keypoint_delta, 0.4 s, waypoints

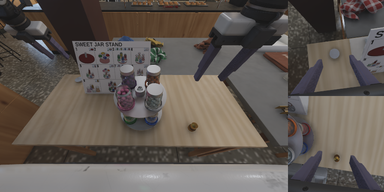R 226 221 252, -1 100 5, 100 1 0, 76. L -462 284 486, 0 95 30, 100 0 0, 73. Base. Head 0 53. Camera 496, 0 80 60, 100 0 0

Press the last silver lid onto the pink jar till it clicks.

R555571494503501487503500487 L485617522499496513499495511 B500500500
